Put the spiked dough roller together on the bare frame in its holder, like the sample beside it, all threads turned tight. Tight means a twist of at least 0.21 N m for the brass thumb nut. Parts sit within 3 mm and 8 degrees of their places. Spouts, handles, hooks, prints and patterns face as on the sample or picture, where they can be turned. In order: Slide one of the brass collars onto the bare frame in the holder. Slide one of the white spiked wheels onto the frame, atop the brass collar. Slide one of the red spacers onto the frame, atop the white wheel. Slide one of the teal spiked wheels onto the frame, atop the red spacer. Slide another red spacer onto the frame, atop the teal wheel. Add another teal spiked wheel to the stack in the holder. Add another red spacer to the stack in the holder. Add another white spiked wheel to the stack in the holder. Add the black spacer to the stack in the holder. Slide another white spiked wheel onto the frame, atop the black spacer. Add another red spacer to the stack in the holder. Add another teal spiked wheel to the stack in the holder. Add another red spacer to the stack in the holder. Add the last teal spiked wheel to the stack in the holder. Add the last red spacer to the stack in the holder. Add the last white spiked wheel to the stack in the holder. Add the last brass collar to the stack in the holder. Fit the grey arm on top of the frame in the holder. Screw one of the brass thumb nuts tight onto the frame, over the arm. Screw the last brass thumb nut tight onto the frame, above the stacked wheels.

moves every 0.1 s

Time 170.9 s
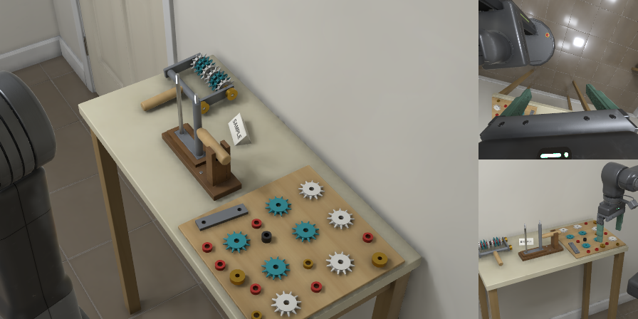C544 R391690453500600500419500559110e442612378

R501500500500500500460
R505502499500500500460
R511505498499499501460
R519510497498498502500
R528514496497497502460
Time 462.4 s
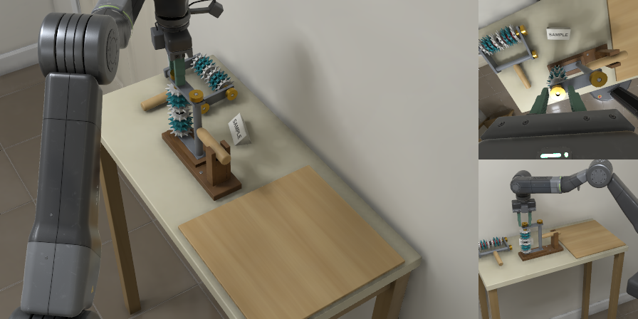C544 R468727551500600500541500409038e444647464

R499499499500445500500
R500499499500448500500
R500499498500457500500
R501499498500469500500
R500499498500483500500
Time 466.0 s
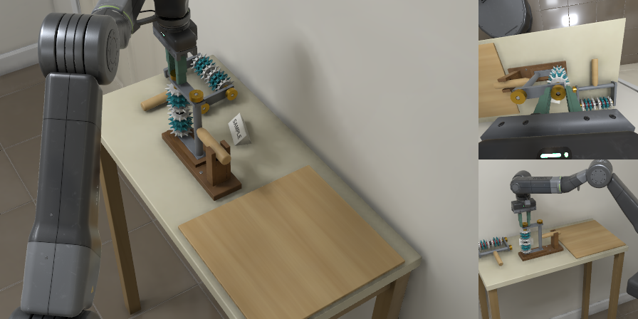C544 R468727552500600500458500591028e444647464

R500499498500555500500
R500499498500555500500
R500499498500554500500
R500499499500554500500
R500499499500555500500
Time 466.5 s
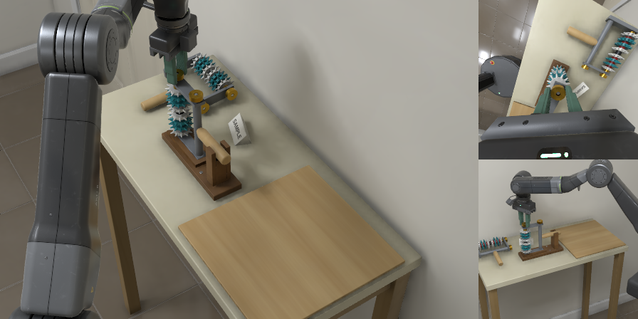C544 R468727552500600500556500583028e444647464

R500499498500555500500
R500499498500549500500
R500499498500538500500
R500499498500524500500
R500499498500510500500
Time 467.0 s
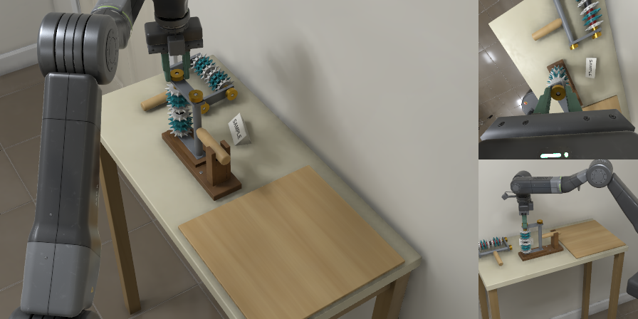C544 R468727552500600500598500519028e443647464

hold
hold
R501499499500500500510
hold
hold
R500499498
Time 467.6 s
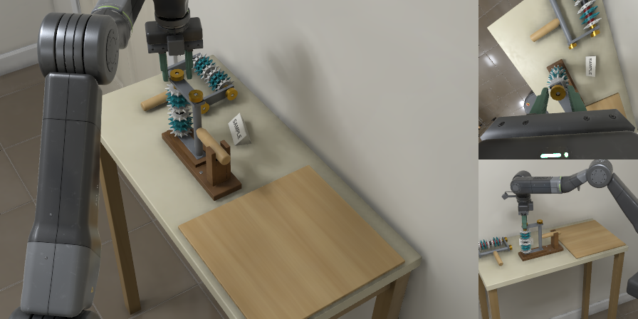C544 R468727552500600500599500517038e444647464

hold
hold
R500499499500494500500
R500499499500483500500
R500499499500469500500
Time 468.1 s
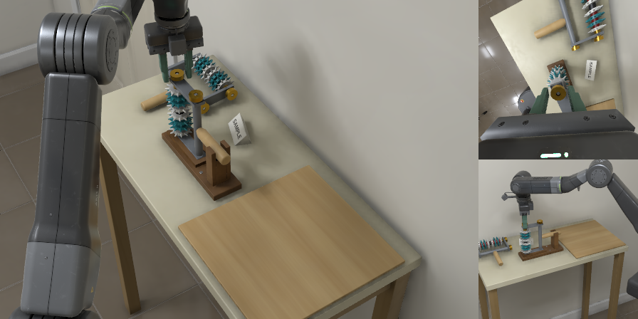C544 R468727552500600500594500534038e443647464

R500499498500456500500
R500499498500448500500
R501499499500446500500
R501499499500446500500
R500499498500445500500
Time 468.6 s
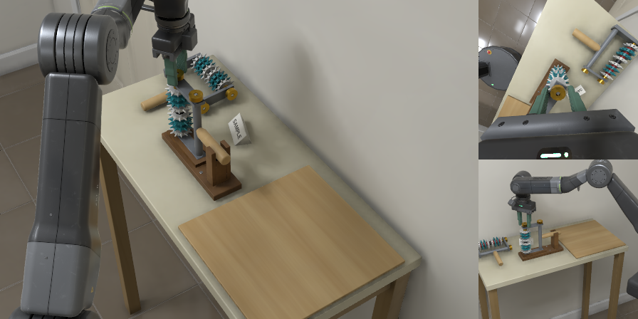C544 R468727552500600500524500597038e443647464

R500498498500445500500
R500498498500446500500
R500499499500446500500
R500499499500446500500
R500499499500445500500
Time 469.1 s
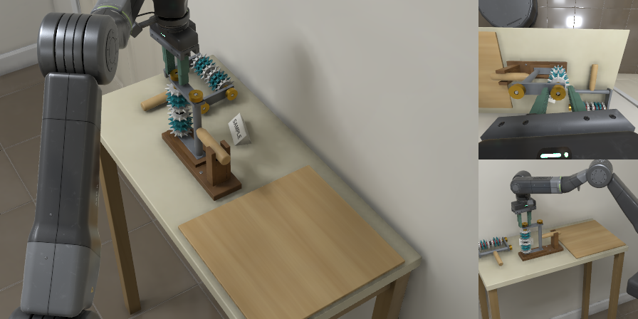C544 R468727552500600500430500571038e443647464

R500499498500445500500
R501499498500446500500
R501499498500446500500
R500499499500446500500
R500499499500445500500
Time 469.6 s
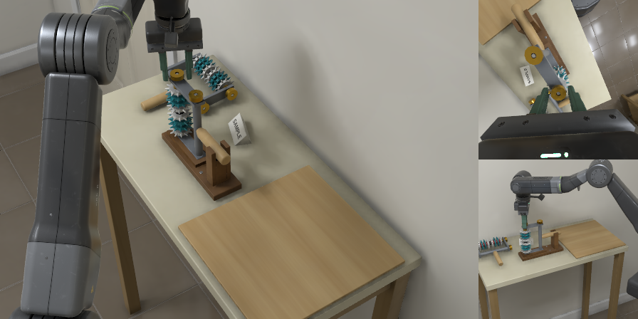C544 R468727552500600500403500477038e444647464

R500499499500445500500
R500499498500446500500
R500499498500446500500
R500499498500446500500
R500499499500445500500
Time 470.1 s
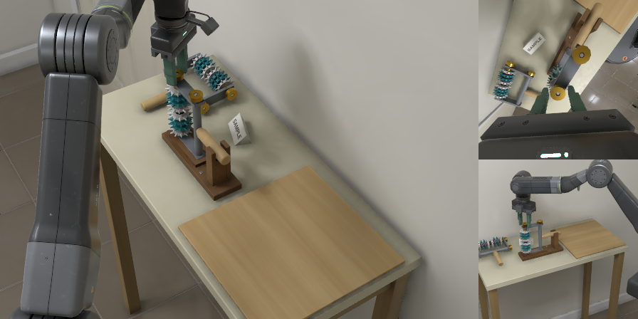C544 R468727551500600500470500405038e444647464

R500499499500445500500
R500499499501446500500
R501499498501446500500
R501499498500446500500
R500499499500445500500
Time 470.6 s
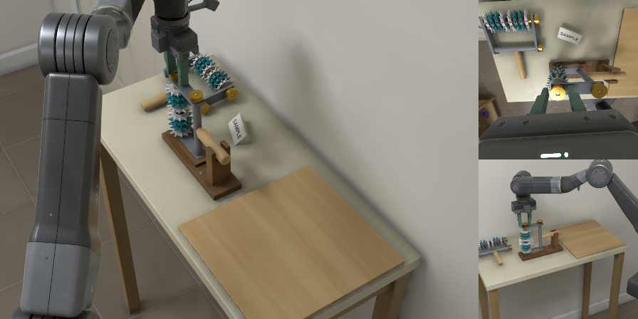C544 R468727552500600500566500425038e444647464

R500499499500451500500
R500499498500462500500
R500499498500476500500
hold
R500499499500498500500
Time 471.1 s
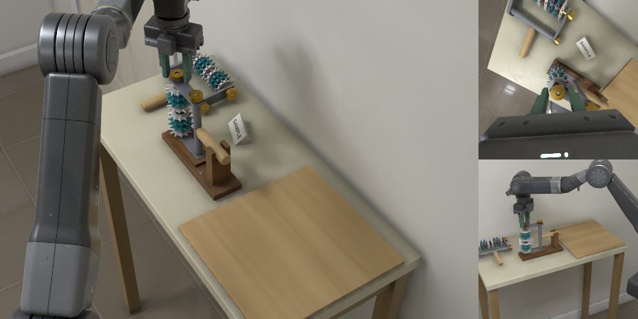C544 R468727552500600500594500465038e443647464

hold
hold
R501499498501500500462
hold
hold
hold
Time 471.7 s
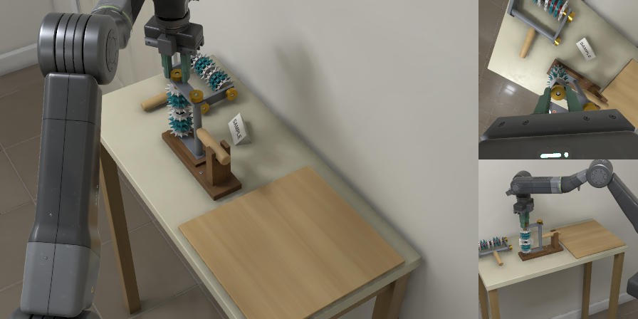C544 R468727552500600500594500465028e443647464

hold
hold
R500499499500507500500
R500499499500518500500
R500499499500531500500
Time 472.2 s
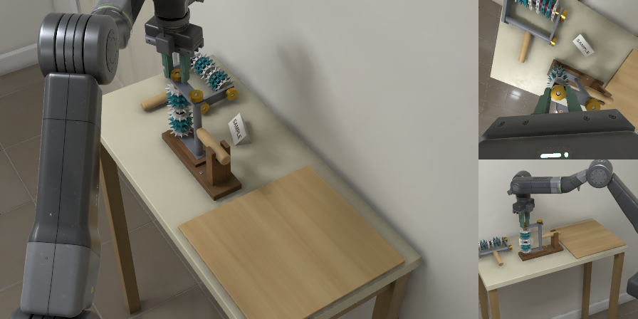C544 R468727552500600500586500449028e443647464

R500499498500544500500
R500499498500551500500
R500499498500554500500
R500499499500555500500
R500499499500555500500
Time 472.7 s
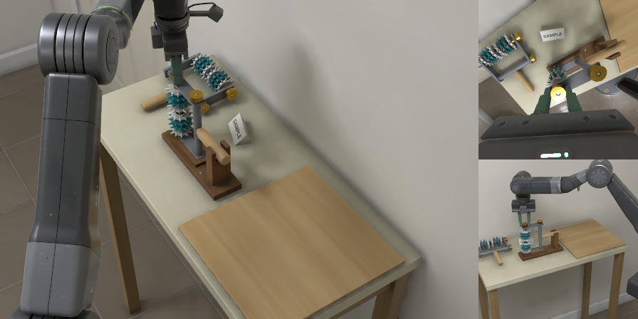C544 R468727552500600500505500400028e443647464

R500499498500554500500
R500499498500554500500
R500499498500555500500
R500499498500555500500
R500499498500554500500
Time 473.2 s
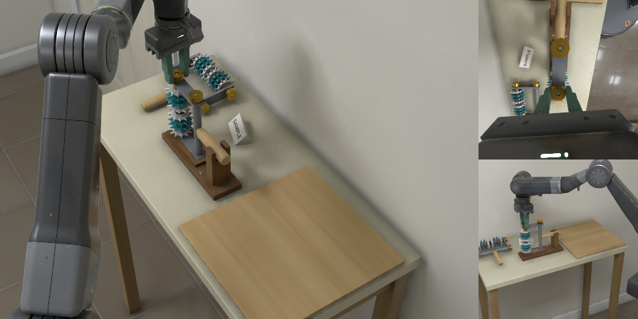C544 R468727552500600500417500444028e443647464

R501499499500554500500
R501499499500555500500
R500499498500555500500
R500499498500554500500
R500499498500554500500
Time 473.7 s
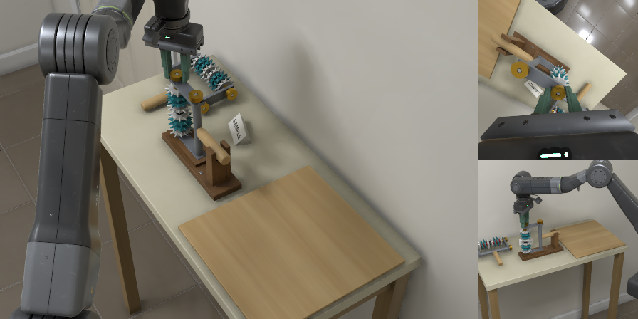C544 R468727552500600500409500541028e444647464

R500499498500555500500
R500499498500555500500
R500499499500554500500
R500499499500554500500
R500499498500555500500
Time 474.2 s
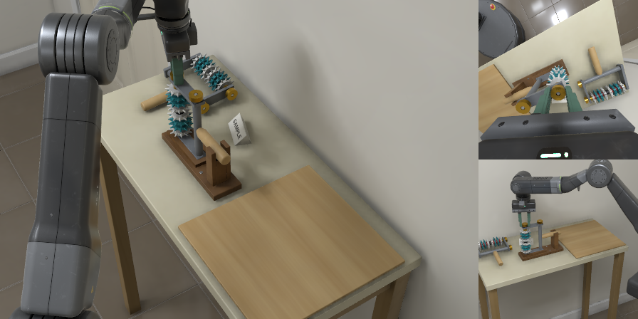C544 R468727552500600500488500599028e444647464

R500499498500555500500
R500499499500554500500
R500499499500554500500
R500499499500555500500
R500499498500555500500
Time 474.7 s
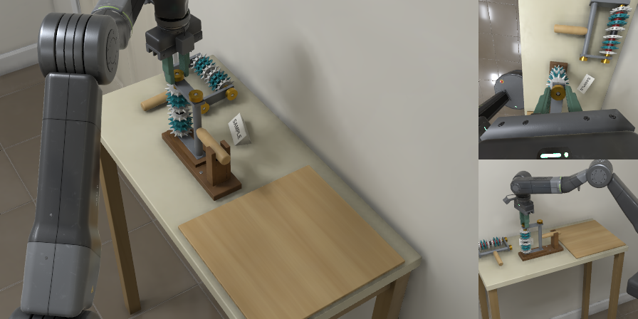C544 R468727552500600500579500561028e444647464

R500499498500548500500
R500499498500537500500
R500499499500524500500
R500499499500511500500
hold
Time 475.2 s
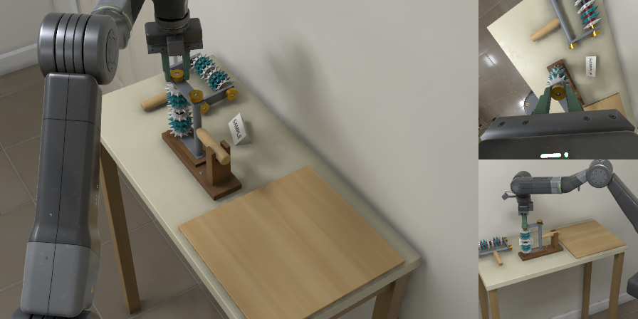C544 R468727552500600500599500517028e443647464

hold
R500499498500500500510
hold
hold
hold
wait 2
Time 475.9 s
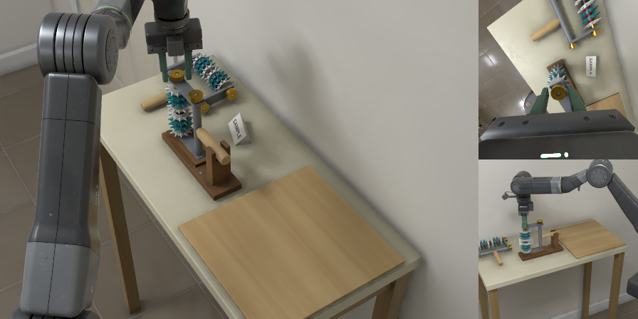C544 R468727551500600500599500517038e443647464

R501499499500498500500
R501499499500488500500
R500499499500476500500
R500499498500462500500
R500499498500451500500
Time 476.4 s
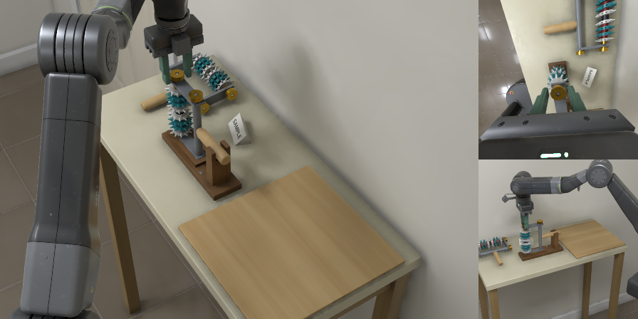C544 R468727551500600500582500558038e443647464

R500499498500447500500
R500499499500446500500
R500498499500446500500
R501499499500446500500
R501499498500445500500
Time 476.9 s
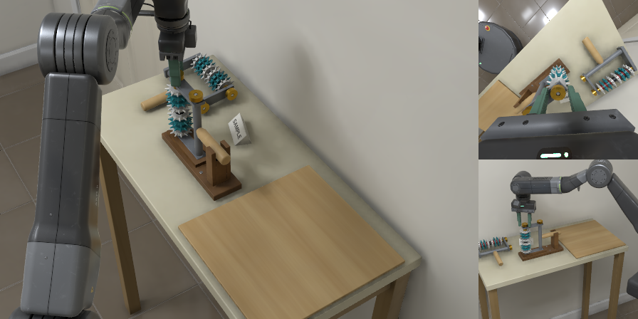C544 R468727552500600500494500600038e443647464

R500499498500445500500
R500499498500446500500
R500499499500446500500
R500499499500445500500
R500499498500445500500
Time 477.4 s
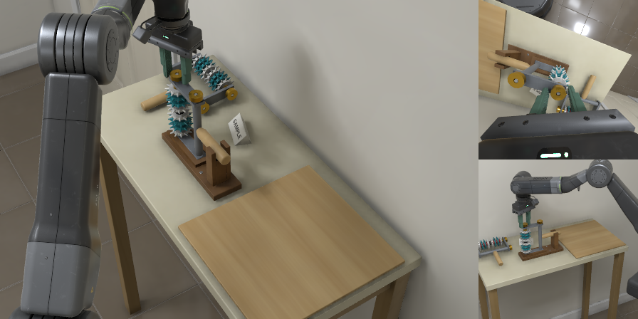C544 R468727552500600500411500546038e443647464

R500499498500446500500
R500499499500446500500
R500499499500446500500
R500499498500446500500
R501499498500445500500
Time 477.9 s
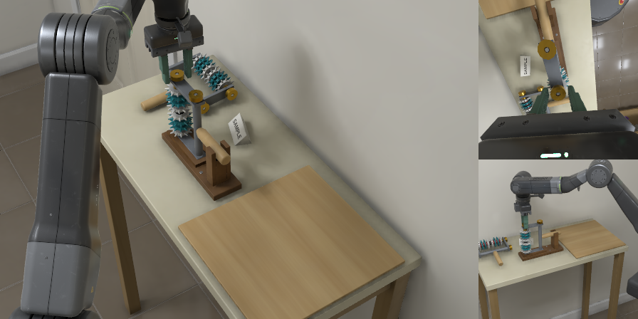C544 R468727551500600500415500448038e444647464

R501499499500445500500
R500499499500446500500
R500499498500446500500
R500499498500445500500
R500499499501445500500
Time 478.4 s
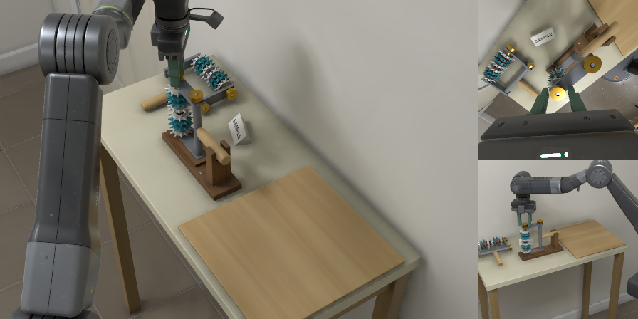C544 R468727551500600500501500400038e444647465

R500499499501446500500
R500498498500446500500
R500498498500446500500
R500499499500447500500
R500499499500457500500
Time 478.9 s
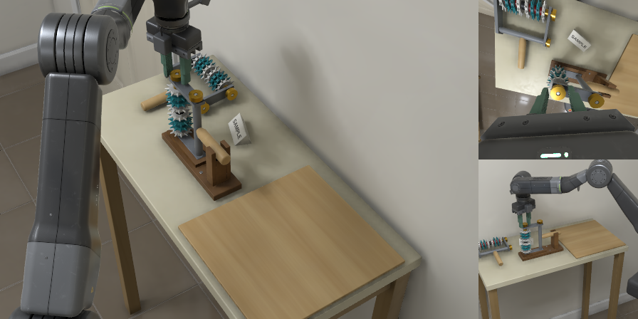C544 R468727552500600500584500446038e443647464

R500499499500469500500
R501499498501483500500
hold
hold
R500499499500500500500
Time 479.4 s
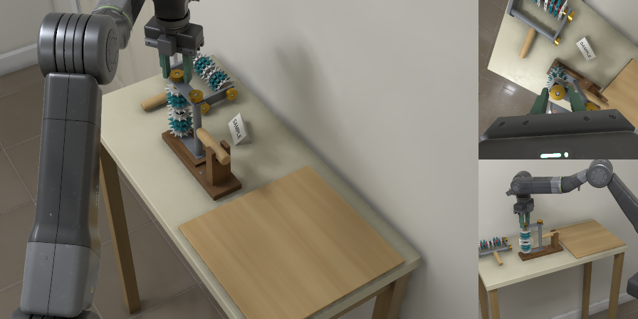C544 R468727551500600500594500465038e444647464

hold
R500499499500500500462
hold
R500499498
hold
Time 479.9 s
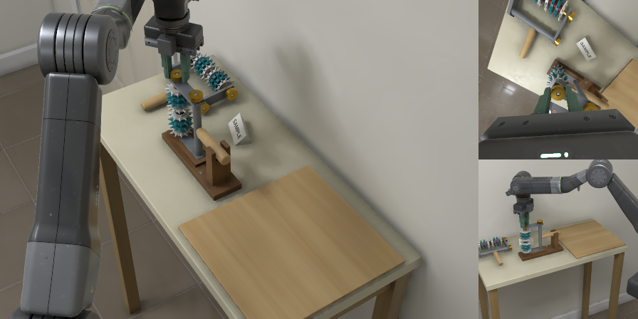C544 R468727552500600500594500465028e443647464

R500499498500502500500
R500499498500512500500
R500499498500524500500
R500499498500538500500
R500499498500549500500
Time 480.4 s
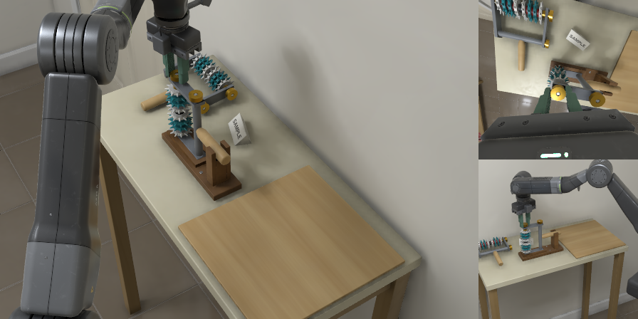C544 R468727552500600500570500428028e443647464

R500499498500553500500
R501499499500554501500
R501499499500555501500
R500499499500555500500
R499499498500554500500
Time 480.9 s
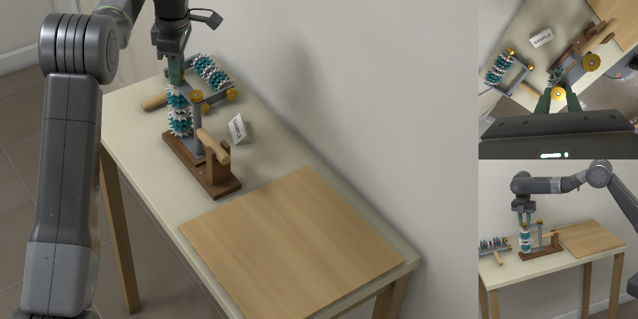C544 R468727552500600500475500403028e444647465

R500499498500554500500
R500499499500554500500
R500499499500555500500
R500499499500555500500
R500499499500554500500
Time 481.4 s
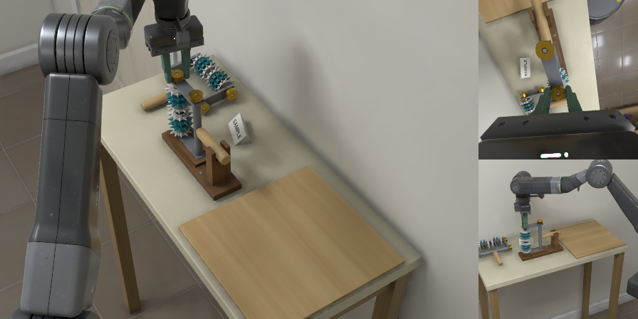C544 R468727552500600500404500471028e444647465

R500499498500554500500
R500499498500555500500
R501499499500555500500
R501499499500554500500
R500499498500554500500
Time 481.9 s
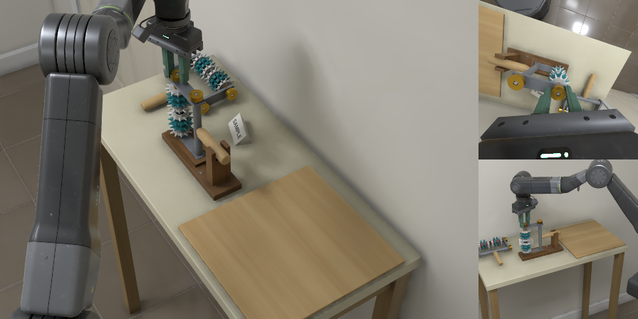C544 R468727552499600500426500567028e444647465

R500499498500555499500
R500499498500555499500
R501499499500554500500
R501499498500554500500
R500499498500555500500
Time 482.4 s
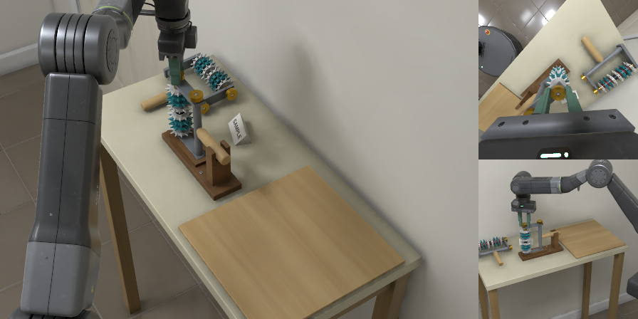C544 R468728552500600500519500598028e444647464

R500499498500555500500
R500499498500554500500
R500499498500554500500
R500499498500553500500
R500499498500544500500
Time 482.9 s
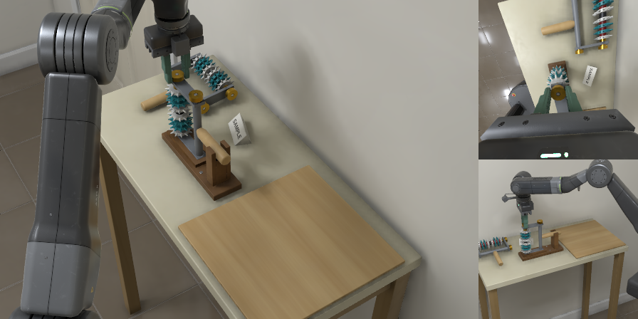C544 R468728552500600500593500538028e443647464

R500499498500531500500
R500499498500517500500
hold
hold
R501499499500500500510
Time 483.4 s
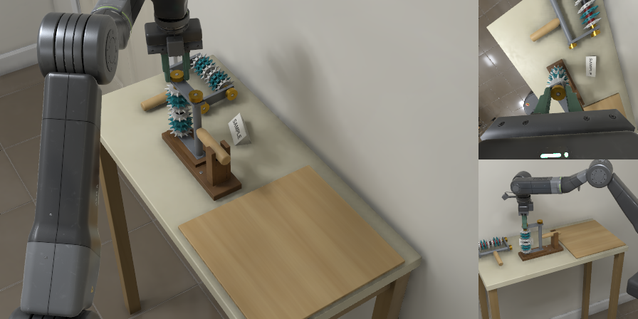C544 R468728552500600500599500517028e443647464

hold
hold
R500499498500500500500
hold
hold
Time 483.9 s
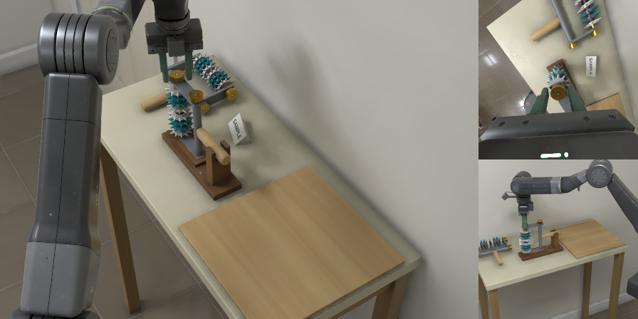C544 R468728551500600500599500517038e444647464

R500499499500498500500
R500499499500488500500
R500499499500476500500
R500499498500463500500
R500499498500453500500
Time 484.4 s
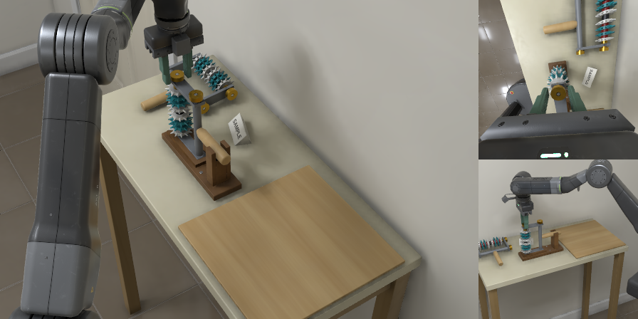C544 R468728551500600500582500557038e443647465

R501499499500448500500
R501499499500447500500
R500499498500447500500
R500499498500447501500
R500499499500446501500
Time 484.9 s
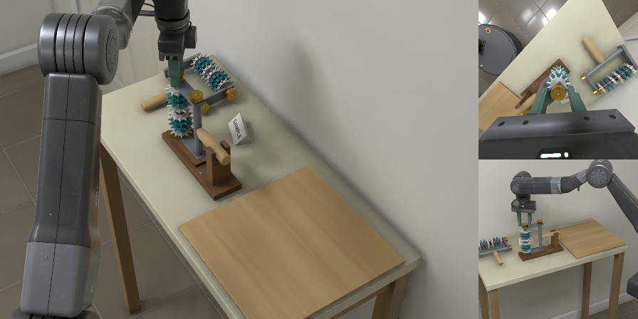C544 R468728552500600500497500600038e443647464

R501499499500446500500
R500499498500447500500
R500499498500447500500
R500499499500447500500
R500499499500447500500
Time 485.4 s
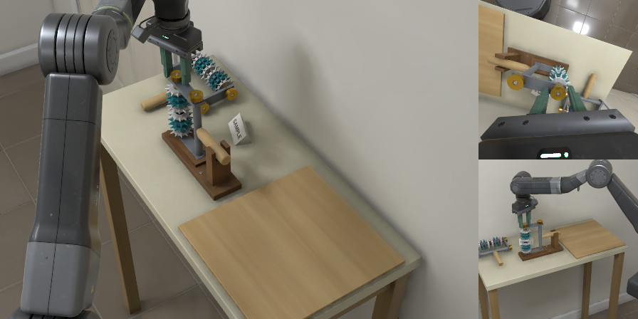C544 R468728552500600500414500551038e444648465

R500499498500447500500
R500499498500447500500
R500499498500447500500
R500499499500447500500
R500499499500447500500
